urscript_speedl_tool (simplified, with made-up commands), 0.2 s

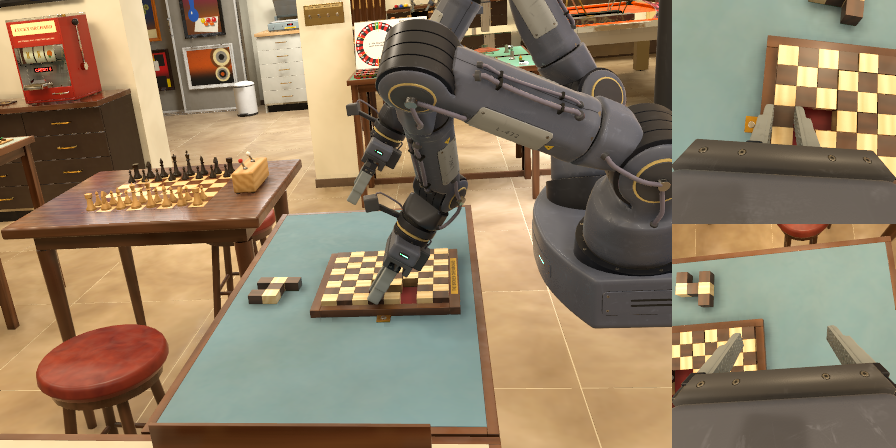R 3 411 1371, -54 84 8, 15 0 99, 110. L 19 517 1088, -53 84 8, 14 0 99, 26. Base. Camera 550, -3 33 94, 99 10 0

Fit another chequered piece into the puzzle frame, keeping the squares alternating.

right: speedl(in_tool([0.000, 0.000, 0.000, 0.00, 0.00, 0.00]), a=5)
right: rq_move(1)
left: speedl(in_tool([0.000, 0.000, 0.000, 0.00, 0.00, 0.00]), a=5)
left: rq_move(160)
set_base([0.000, 0.000, 0.00])
